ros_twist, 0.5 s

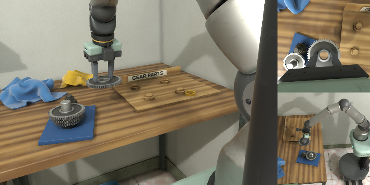R 634 51 128, 25 3 -97, 13 -99 0, 43. Base. Camera -121 258 357, 85 -38 -35, -42 -90 -5

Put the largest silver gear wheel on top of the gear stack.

twist: {linear: {x: -0.091, y: 0.219, z: 0.016}, angular: {x: 0.01, y: 0.00, z: 0.34}}
gripper: {position: 0.028}
cmd_vel: {linear: {x: 0.000, y: 0.000}, angular: {z: 0.000}}
